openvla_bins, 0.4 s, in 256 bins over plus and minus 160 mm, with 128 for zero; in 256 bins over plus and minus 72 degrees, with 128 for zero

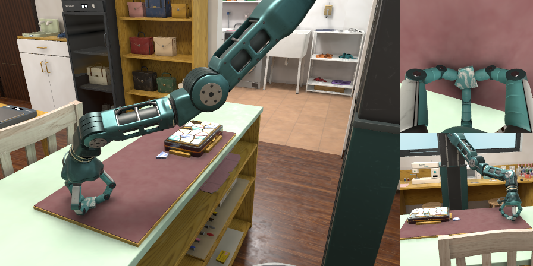R -291 191 810, 0 92 40, 85 21 -49, 35, tips 0 -27 136, 22 13 136, -22 12 136. Base. Camera 506, 0 -92 -40

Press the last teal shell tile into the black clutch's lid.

134 108 129 128 140 133 34 128 128 128 128 128 128 128 128 128 128 128 128
